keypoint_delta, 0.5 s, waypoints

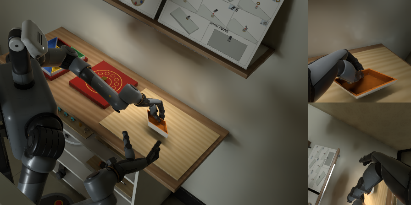R 74 992 835, 11 -13 99, 95 31 -7, 96, tips 17 -13 122, 29 106 123, 6 107 125, -18 107 121. L 186 1328 1259, 42 84 -35, -63 -1 -78, 0, tips 16 -39 123, 24 -53 125, 6 -53 124, -13 -41 58. Base. Camera 1399, 8 69 71, 99 -12 0

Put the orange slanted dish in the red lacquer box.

R500500501 L477476481532500539518500547t507462478i498522489m500518489r500499499 B500500500
